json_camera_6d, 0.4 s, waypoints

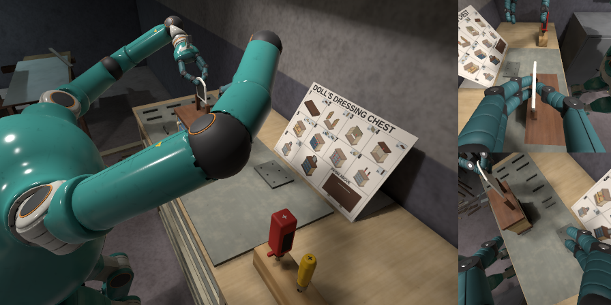R 36 -141 817, -16 33 93, 98 11 13, 102, tips 0 -60 145, 12 59 147, -12 58 147. L -104 -245 977, 40 89 -22, -88 32 -34, 0, tips 0 8 145, 12 -9 146, -12 -8 146. Base. Camera 689, 0 -80 -60
{"right": {"position": [0.036, -0.141, 0.817], "rotation": [0.058, -0.936, 0.346, 0.985, 0.111, 0.134], "gripper": 0.102, "thumb": [0.000, -0.060, 0.145], "index": [0.012, 0.059, 0.147], "middle": [-0.012, 0.058, 0.147]}, "left": {"position": [-0.104, -0.245, 0.977], "rotation": [0.234, -0.329, -0.915, -0.885, 0.318, -0.341], "gripper": 0.000, "thumb": [0.000, 0.008, 0.145], "index": [0.012, -0.009, 0.146], "middle": [-0.012, -0.008, 0.146]}, "base": [0.000, 0.000, 0.000]}

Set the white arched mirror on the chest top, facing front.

{"right": {"position": [0.036, -0.141, 0.817], "rotation": [0.058, -0.936, 0.346, 0.985, 0.111, 0.134], "gripper": 0.103, "thumb": [0.000, -0.061, 0.145], "index": [0.012, 0.059, 0.147], "middle": [-0.012, 0.059, 0.147]}, "left": {"position": [-0.102, -0.241, 0.976], "rotation": [0.245, -0.298, -0.922, -0.886, 0.318, -0.338], "gripper": 0.000, "thumb": [0.000, -0.007, 0.138], "index": [0.012, 0.002, 0.141], "middle": [-0.012, 0.007, 0.139]}, "base": [0.000, 0.000, 0.000]}
